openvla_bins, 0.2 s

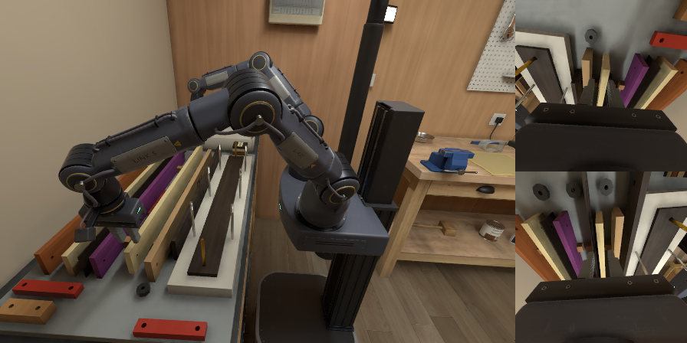R -285 -170 1169, -4 97 23, 100 4 0, 24. L -309 157 587, -3 73 68, -100 -4 1, 24. Base. Camera 590, 4 -88 -47

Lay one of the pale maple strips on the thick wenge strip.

123 135 134 128 128 128 56 128 128 128 128 128 128 55 128 128 128
